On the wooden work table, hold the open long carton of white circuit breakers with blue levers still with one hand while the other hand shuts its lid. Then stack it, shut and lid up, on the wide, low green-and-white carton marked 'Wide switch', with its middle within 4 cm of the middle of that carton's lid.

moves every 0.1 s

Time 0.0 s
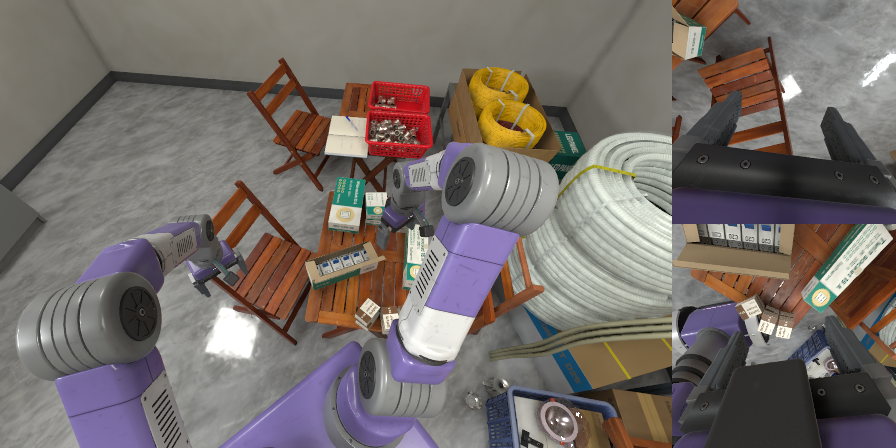C556 R539679363500600500580500560094e545569309 L427687333500600500420500440094e435583274

hold
R500502500 L500502500
R500507500e500507500 L500507500e500507500
R500515500e500515499 L500515500e500515500
R500521500e500521500 L500521500e500521500
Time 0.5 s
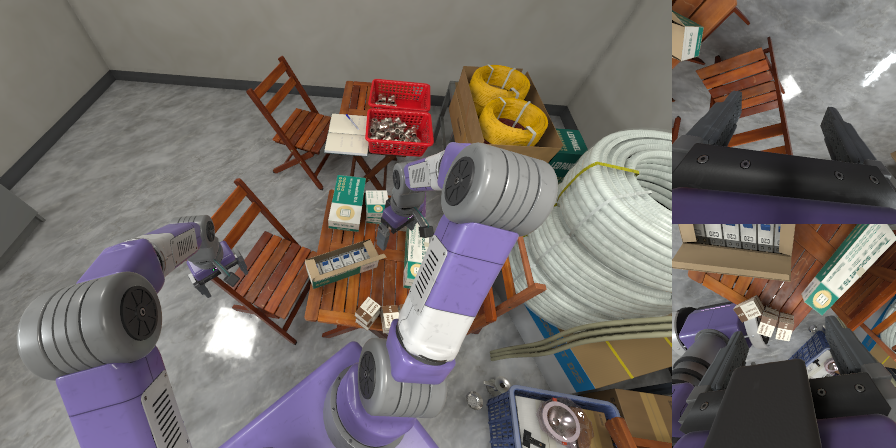C556 R539680363500600500580500560094e545568309 L427688333500600500420500440094e435582275

R500525500e500523502 L500525500e500523502
R500525500e500522502 L500524500e500523502
R500523500e500521501 L500523500e500521501
R500520500e500520500 L500521500e500520500
R500519500e500520499 L500519500e500520500
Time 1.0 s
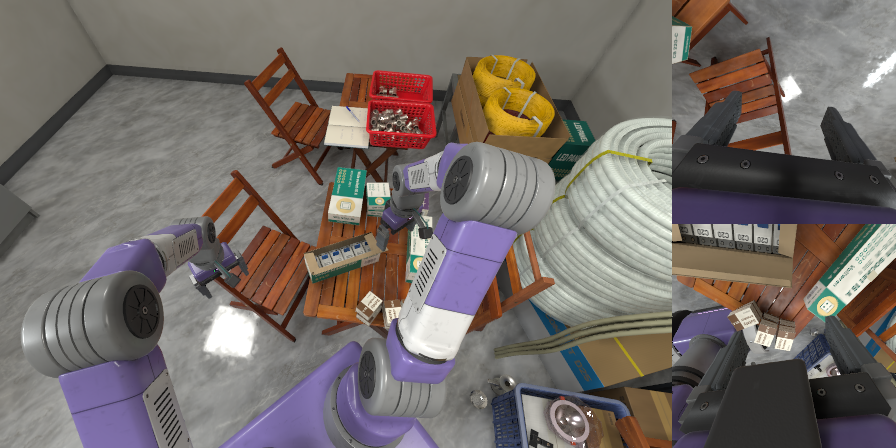C556 R539681363500600500580500560094e545569310 L427689333500600500420500440094e435583275

R500520500e500520499 L500519500e500520499
R500520500e500520500 L500520500e500520500
R500520500e500520500 L500520500e500520500
R500519500e500520499 L500520500e500520500
R500517500e500519498 L500517500e500519499
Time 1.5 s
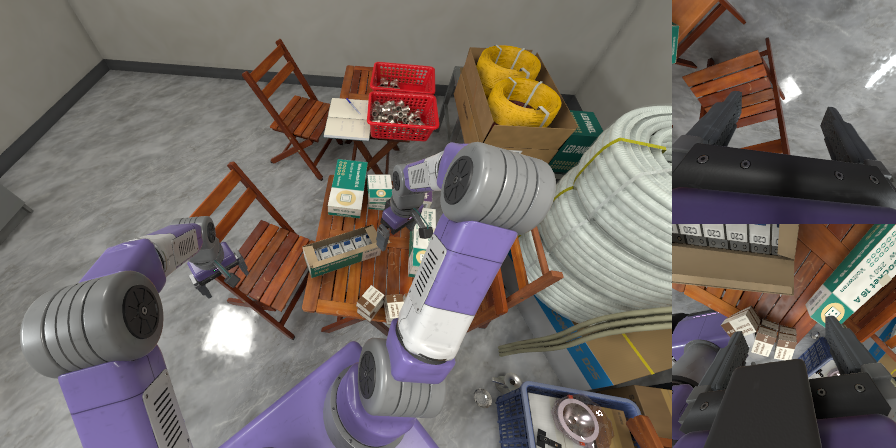C556 R540681363500600500580500560094e545569310 L427689333500600500420500440094e435583275

R500512500e500516496 L500511500e500515497
L500505500
hold
hold
hold
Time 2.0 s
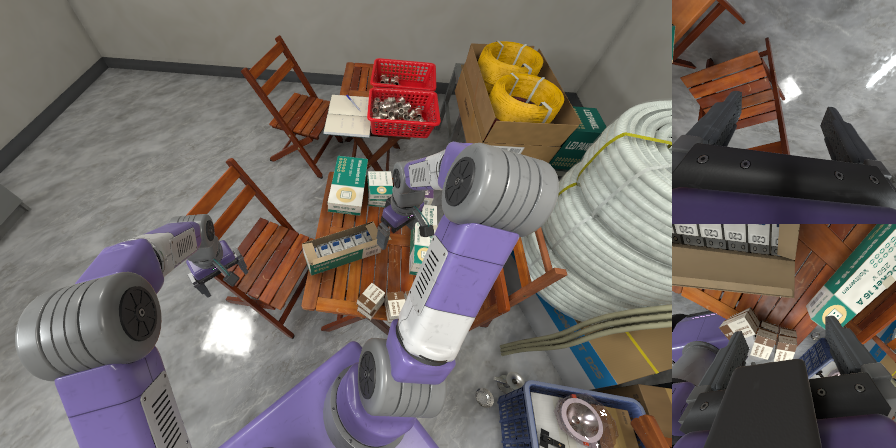C556 R539679363500600500580500560094e545569309 L427687333500600500420500440094e435583274

hold
R499501497500498501500 L502502502500498498500
R497502495501495503500 L505503504499495496500
R495502491502491505500 L510506506498491493500
R493503487502487507500 L514508509497487490500
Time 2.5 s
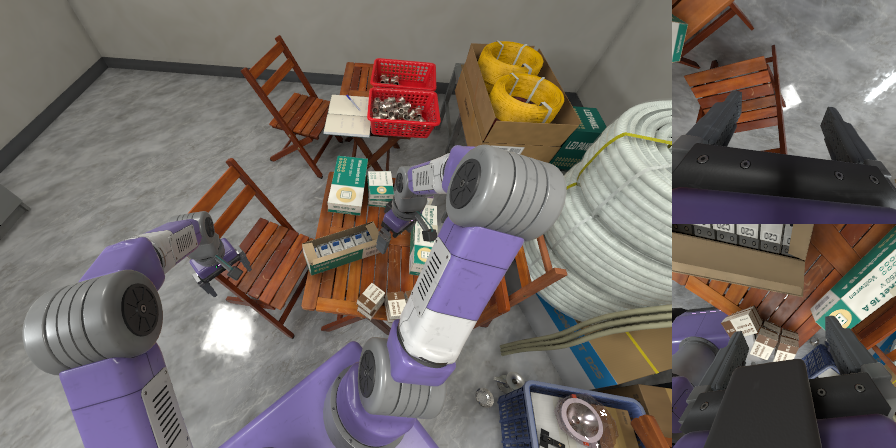C556 R538680360494600502573503568094e546568307 L431689336508600498427505432094e433585276

R490505482503482509500 L518511513496483487500
R488507479503478511500 L522513516495479485500
R486508478503476513500 L525514518495477483500
R485510478504475513500 L525514519495476482500
R485511478504475513500 L524514519495476482500
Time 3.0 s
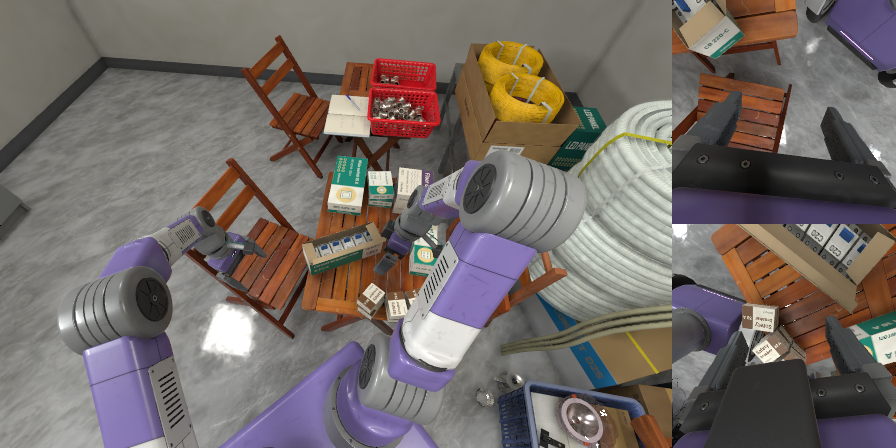C556 R531685348472596501536510593094e549568303 L443696345539592499464514408094e428598284

R484512478504475513500 L525513520496476482500
R484514479504475513500 L525513521496476482500
R484515481504474513500 L524513521495476482500
R483515482503475513500 L523512521495476482500
R484515484503477512500 L521511520496478483500
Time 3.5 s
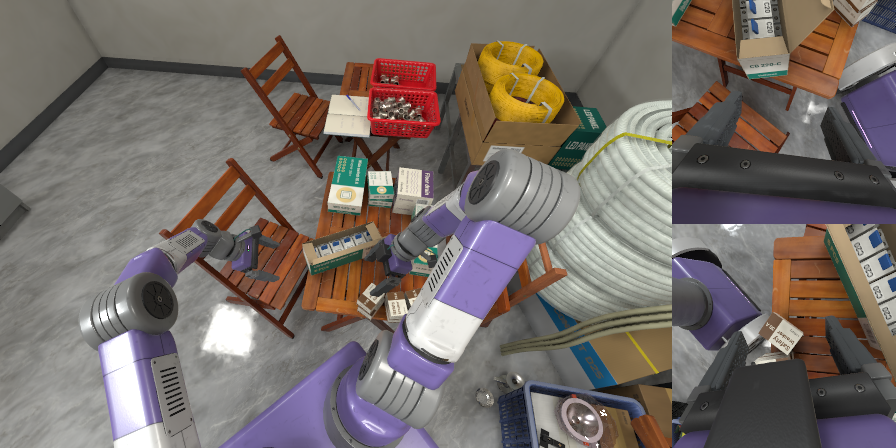C556 R521692337452587488488507599094e554573310 L457703356565575514513508401094e423613288

R487513487503480511500 L517510517497481486500
R490510490503484509500 L514508514497484489500
R493507493502489506500 L510506509498489492500
R496505496501494503500 L506503505499494495500
R498503498500497501500 L502502503500497498500
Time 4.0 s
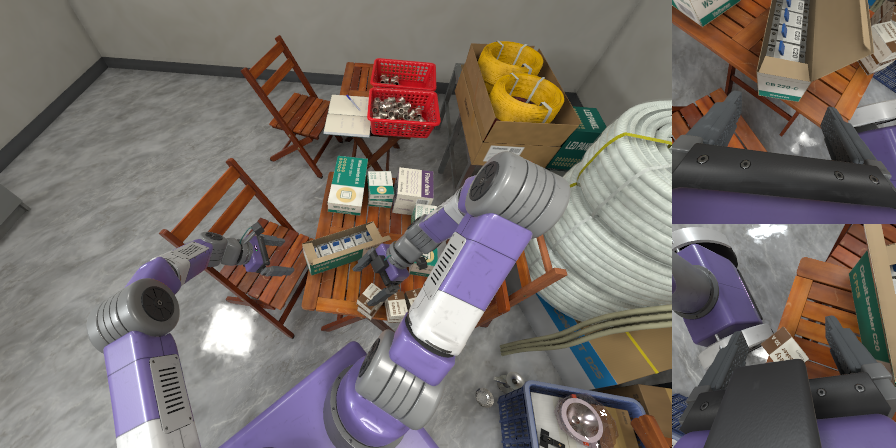C556 R517697333445581480466500594094e559580316 L462706362572565526534500406094e420621289

hold
hold
hold
L504503501
L509507503
L516513507
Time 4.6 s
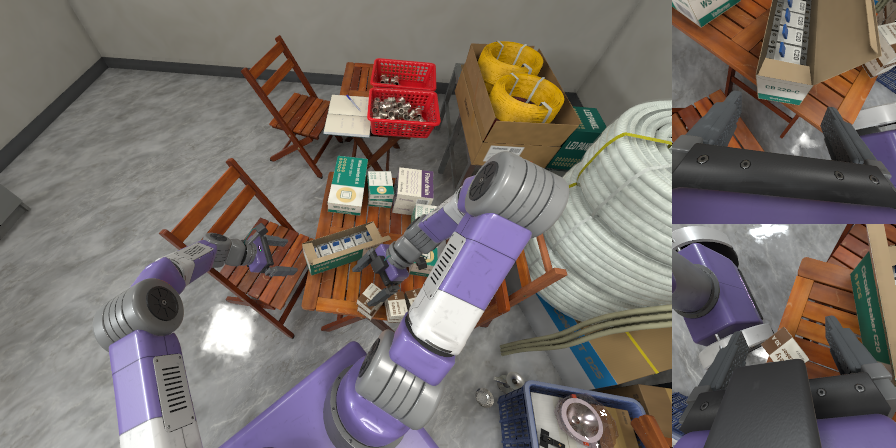C556 R517697333445581479465500594094e559581317 L464708363572565527535500406094e421622289

L521518509
L524522510
L525523510
L525522509
L522520508
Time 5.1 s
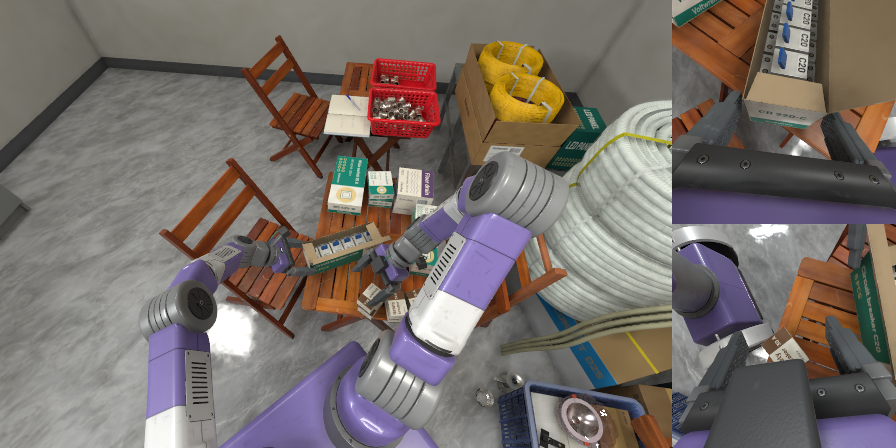C556 R517697333445581479465500594094e559581317 L478720368572565526535500406094e430634294

L519517507
L515513506
L509508504
L504504502500500500460
L502502501500500500460
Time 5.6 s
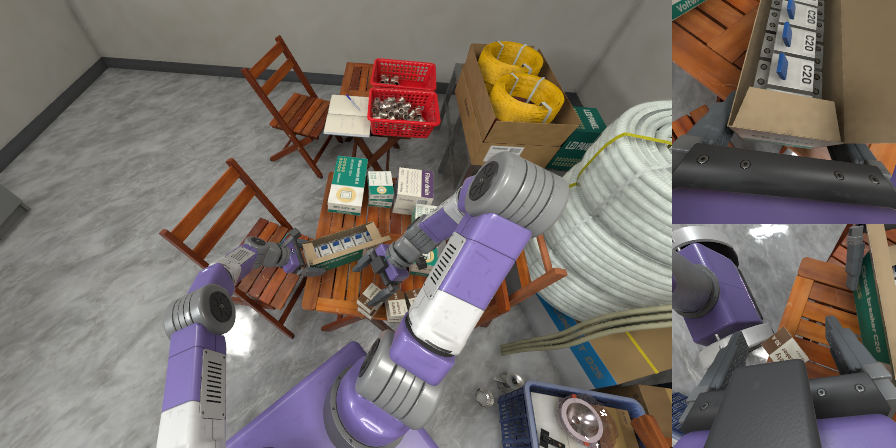C556 R517697333445581479465500594094e559581317 L484726370572565526535500406094e436642296

L501501500500500500460
L500501500
L500500500500500500460
L500500500500500500490
L500500500500500500490
L500500500500500500490
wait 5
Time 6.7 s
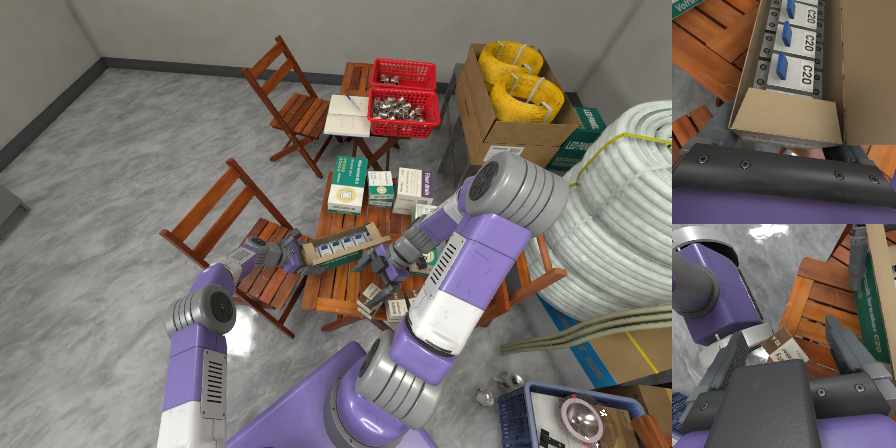C556 R517697333445581479465500594094e559581317 L484726370572565526535500406082e436642296

R498500507
R495499516
R490498527
R487498536
R485498542
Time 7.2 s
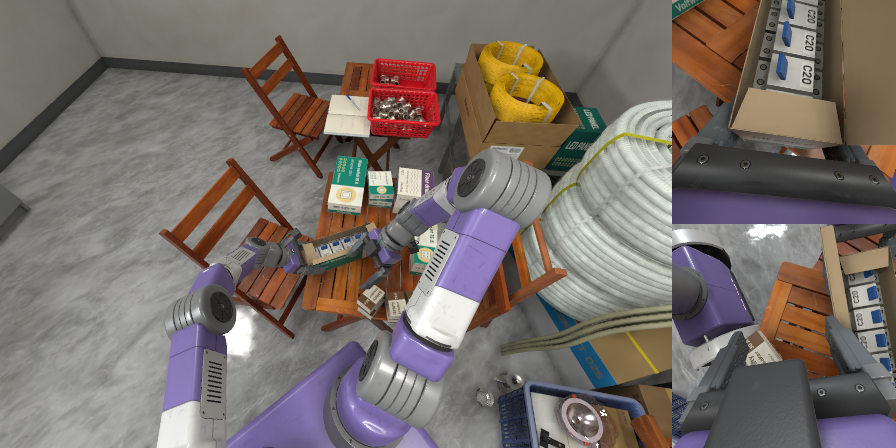C556 R513696344445581479465500594094e557584321 L484726370572565526535500406082e436642296

R484500544
R484507542500501500500
R486516538
R488522531
R491523523
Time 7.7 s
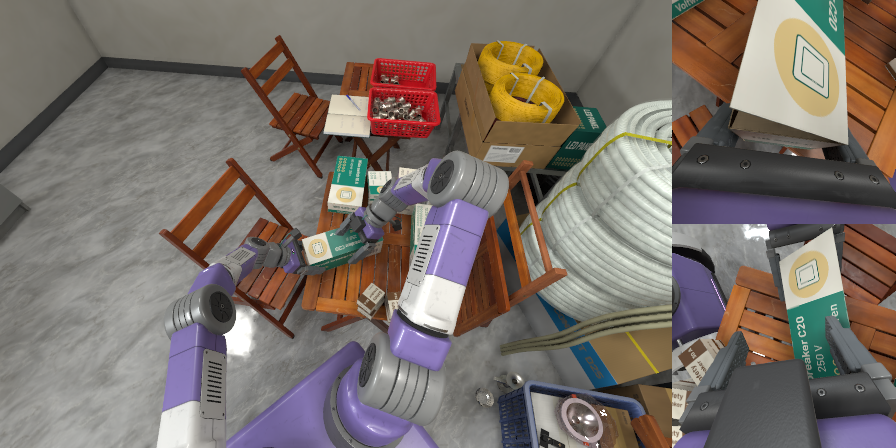C556 R505703367445581479465501594094e552595333 L484726370572565526535500406082e436642296

R495522515
R497519509
R499513505
R500508502
R500504501
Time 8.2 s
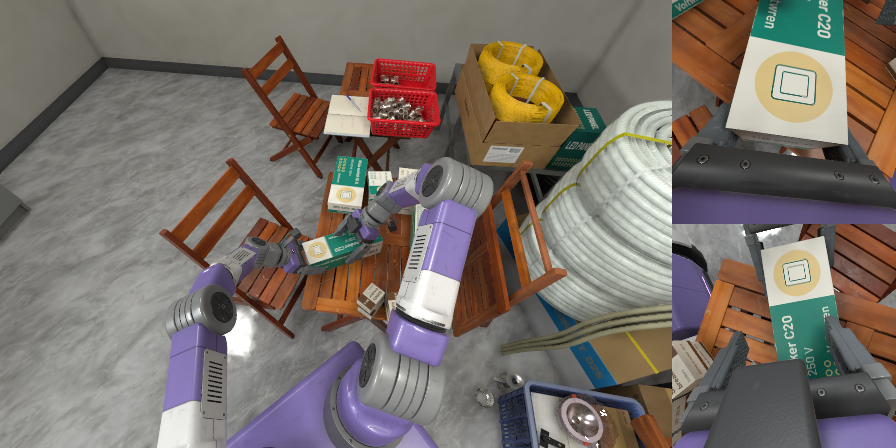C556 R504710371445581480465500594093e551603339 L484726371572565526535500406082e437642296

hold
hold
R499501504
R497498507
R495494510
R495492513
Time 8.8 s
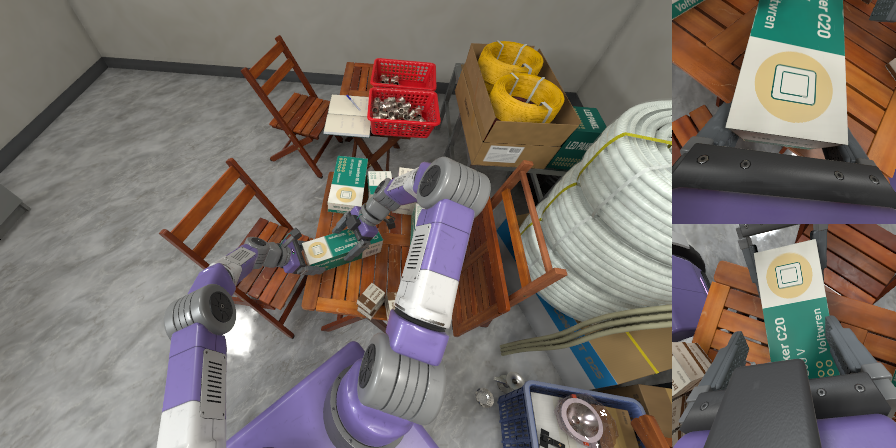C556 R503708373445581480466500594094e549604339 L484726370572565526535500406082e436642296

R496499510
R497510506
R499521503
R500528501
R501529500
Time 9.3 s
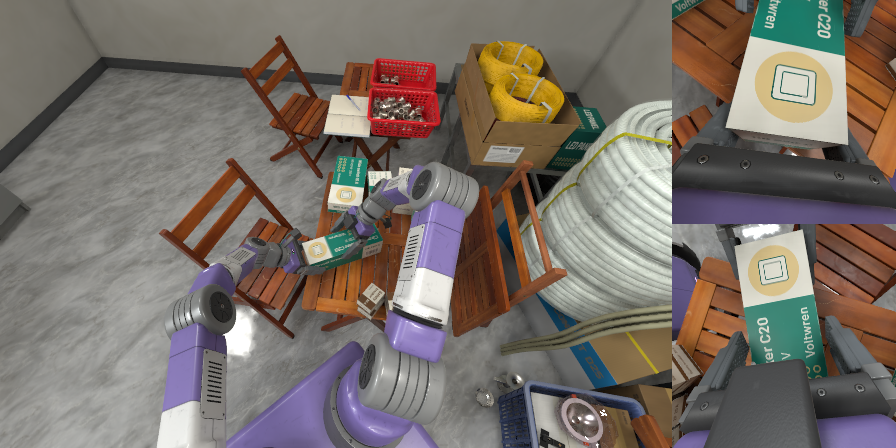C556 R501716377445581479466501594094e548611342 L484726370572565526535500406082e436642296

R500525500
R500517500
R500509500501500500460 L500500500500500500512
R500504500501500500460
R500502500500500500460
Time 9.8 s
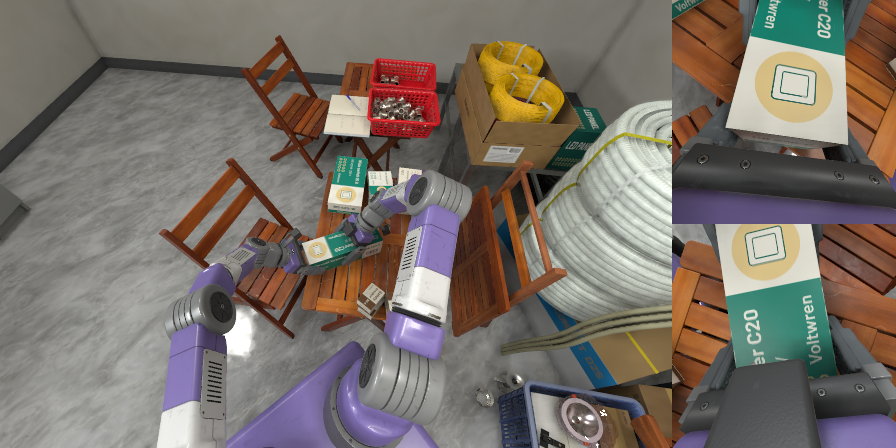C556 R501724377445581480466500594093e548617344 L484726370572565526535500406089e436642296

hold
R501500500500500500490
R501500500500500500490
R501500500500500500490
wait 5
L495495498
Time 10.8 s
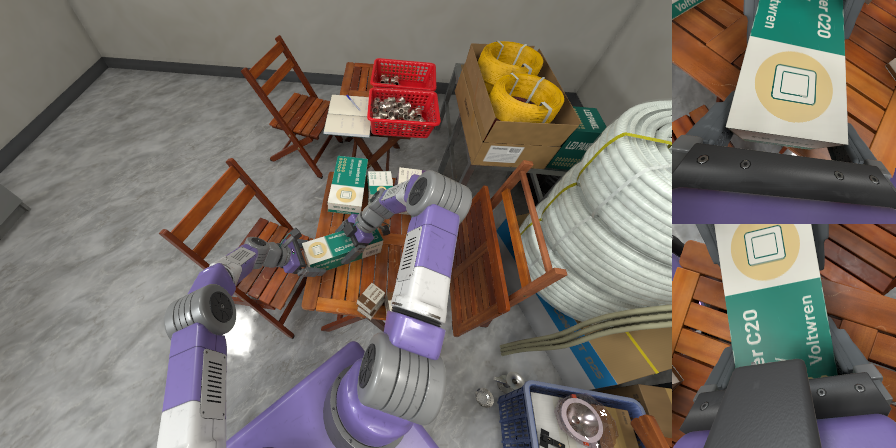C556 R501724377445581480466500594084e548618344 L484726370572565526535500406094e436642296

L488489495
R500495500 L477480491
R500489500 L469472485
R500476500 L464467477
R499465501 L463466469
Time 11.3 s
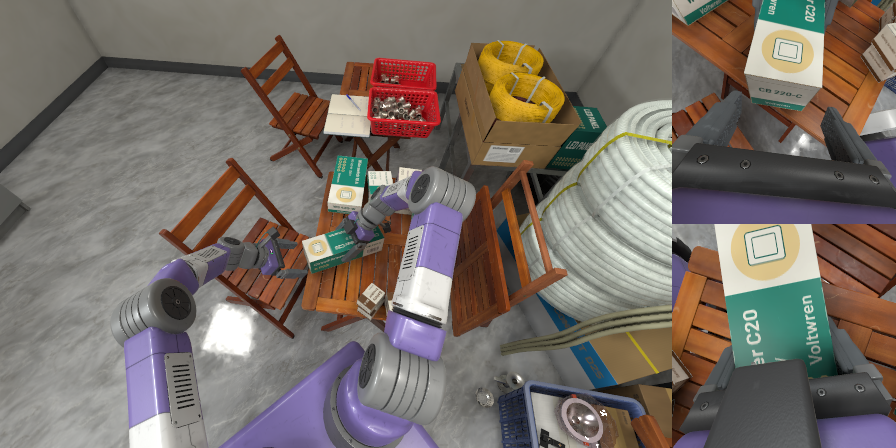C556 R502718376445581480466500594084e549614343 L469712361571565527535500406094e424627291

R500460501 L467470465
R500463500 L475476464
R500473500 L484484471
R500483500 L491492481
R500491500 L497497491
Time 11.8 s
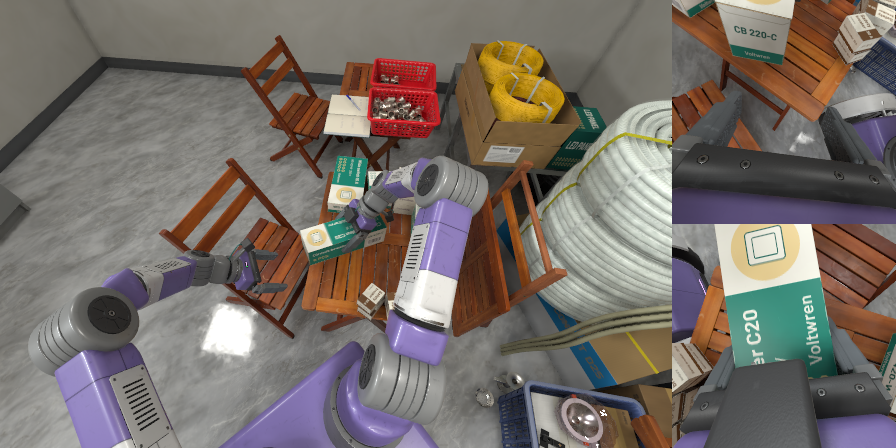C556 R502705376445581480466500594084e549603339 L459703347571565527535500406094e411611280

hold
hold
hold
R501496504500503500500
R501496508500506500500 L499500499
R502496514500510500500
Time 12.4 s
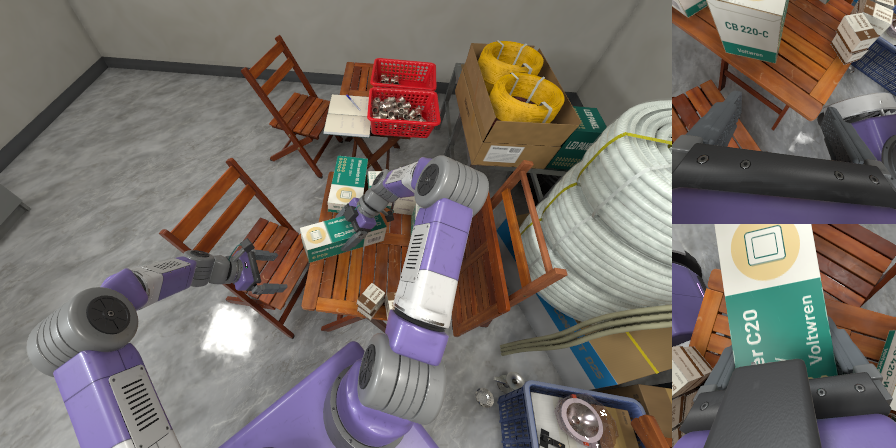C556 R501705378444581482470500595084e549603338 L459703347572565526535500406094e411610280

R502495520500515500500
R502495527500521500500
R503495531500525501500
R504495534500527500500
R504495536500528500500
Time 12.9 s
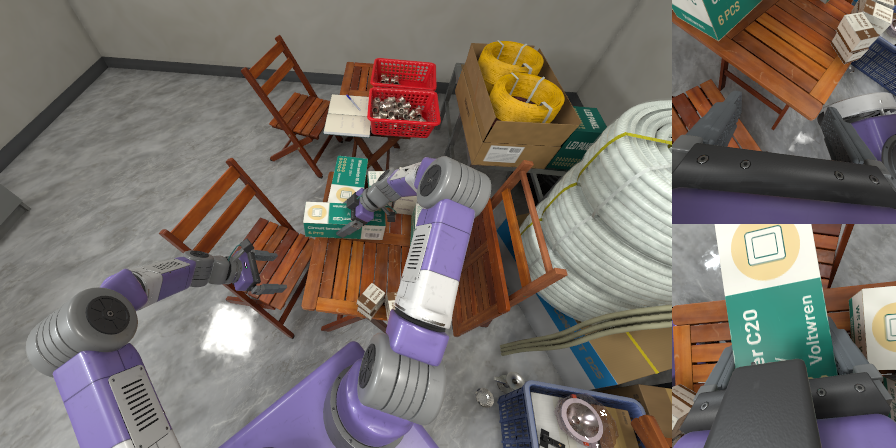C556 R502704393442581506511500599084e549603338 L458703347572565526535500406094e411610280

R503494537500528500500
R504495536500528500500e490500504
R505496535501528500500e487500505
R506497535501528500500
R506496535500528500500
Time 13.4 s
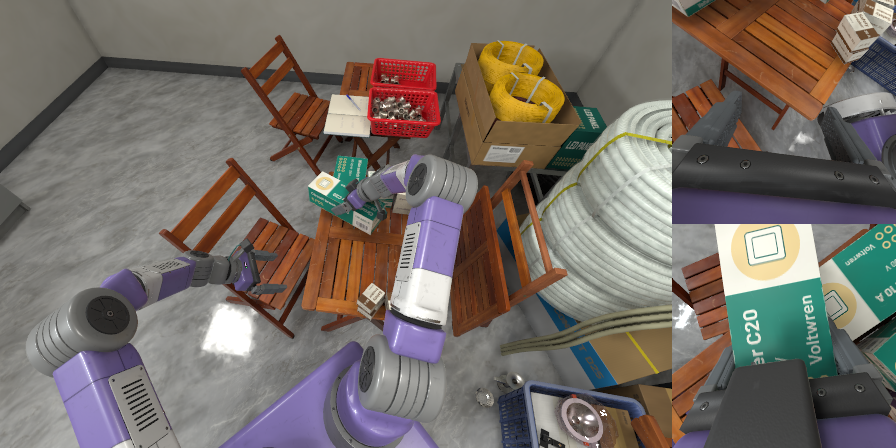C556 R505704413454581536562500579084e544603340 L458703347572565526535500406094e411610280

R506496535500528500500
R506497534501528500500
R507498533501528500500
R507498534500528500500
R507498534500528499500
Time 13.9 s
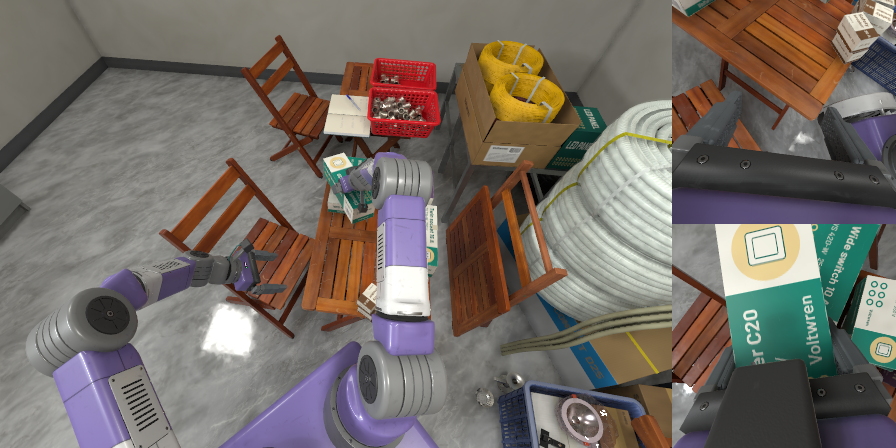C556 R508706432479582554594501535084e525608345 L458703347572565526535500406094e411610280

R507498533501527499500
R507497531502525499500
R506497526502521499500
R503498521502517499500
R502500514502511499500
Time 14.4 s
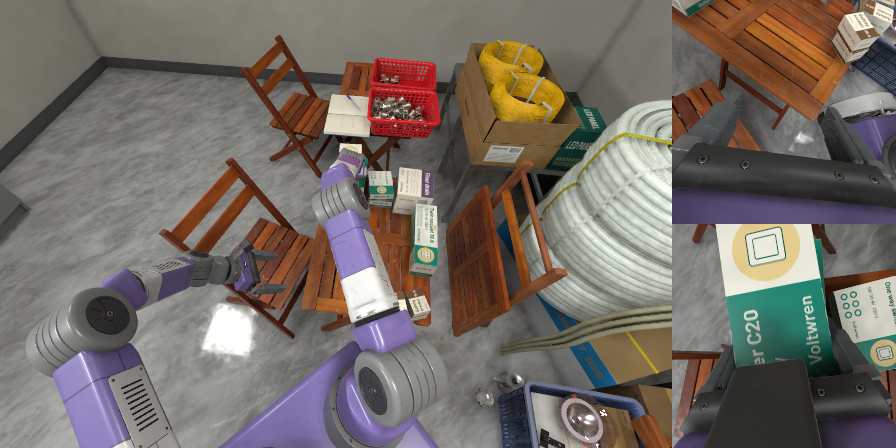C556 R511707447505582557600500490084e501627346 L458703347572565526535500406094e411610280

R501503508502506500500 L501499500
R502503503501503500500
R501502500
R500501499
R500502499
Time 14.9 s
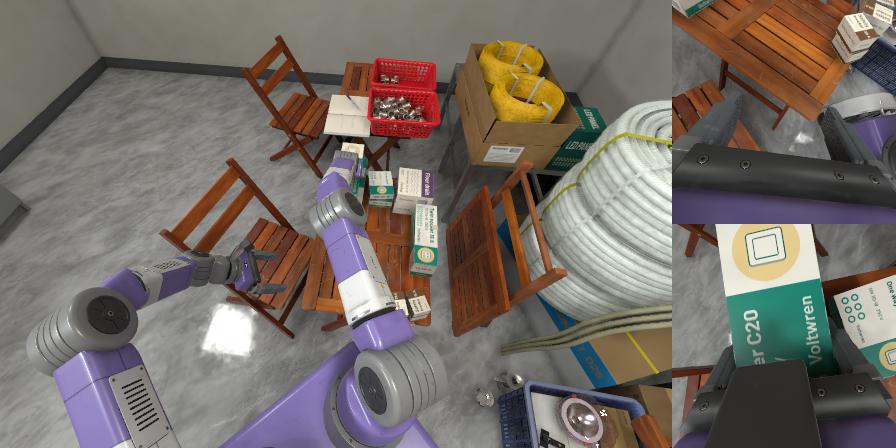C556 R512710450510581558599500484084e500634346 L459702347572565526535500406094e411610280

hold
hold
R500504500500500501510
R501503500
R501502500
R500500499
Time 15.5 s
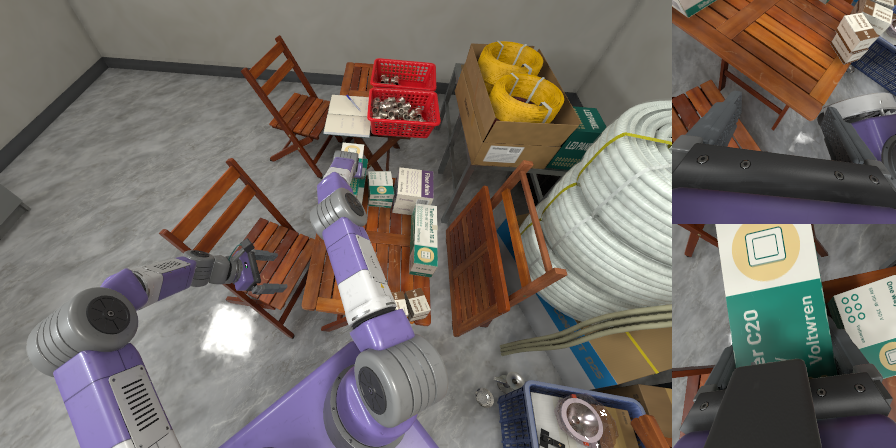C556 R512710450510581558599500484084e500634347 L459702347572565526535500406094e411610280

R500496497
R499489495
R499478490500500500500
R497469484
R496459479e485453484
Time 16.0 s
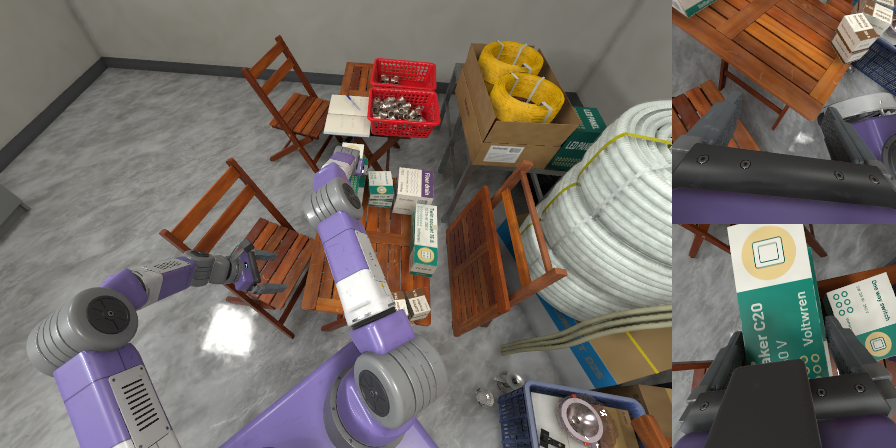C556 R511701445509581559599500484094e497621344 L459702347572565526535500406094e411610280

R496455476
R497458478
R498465482
R499476487
R499485492
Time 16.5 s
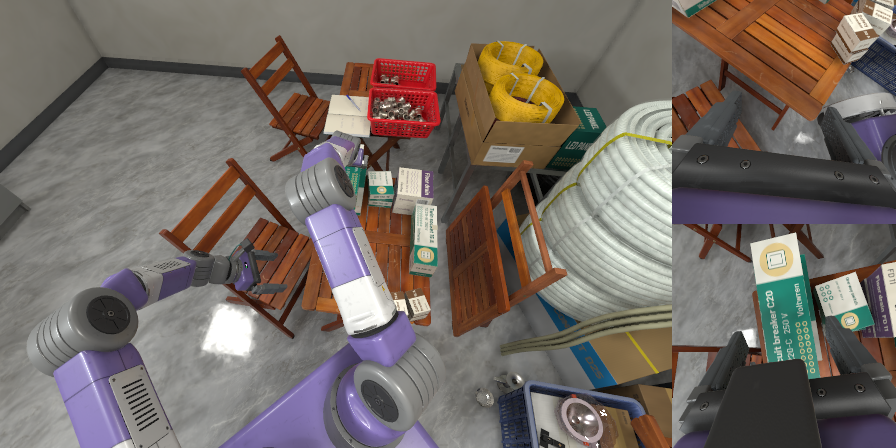C556 R509681435509581559599500485094e492600334 L459702347572565526535500406094e411610280

R500493497
hold
R500500500
hold
hold
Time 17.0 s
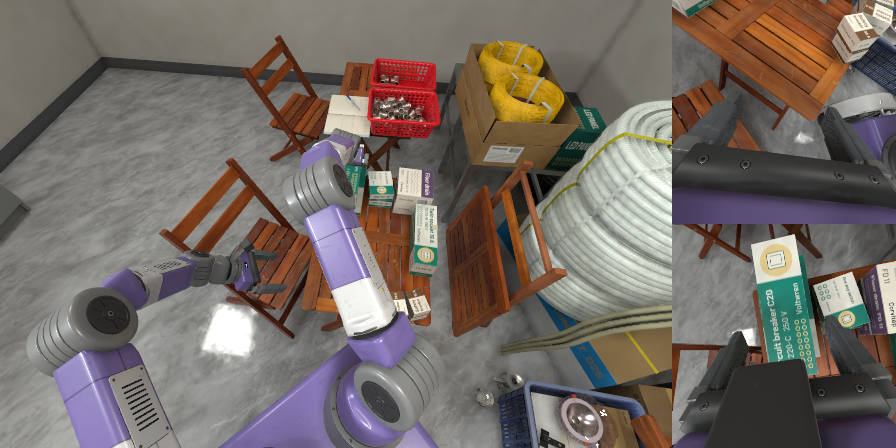C556 R509679434509581558599500484094e492599333 L459702347572565526535500406094e411610280

hold
hold
hold
hold
hold
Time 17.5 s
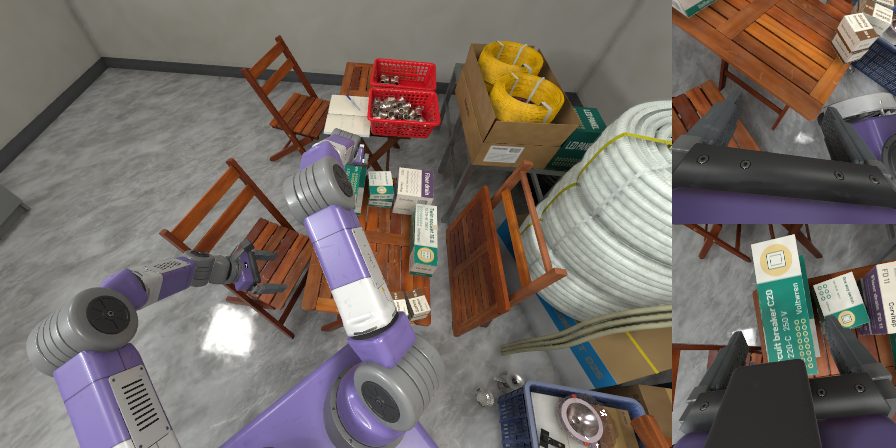C556 R509679434509581558599500484094e492599333 L459702347572565526535500406094e411610280

done
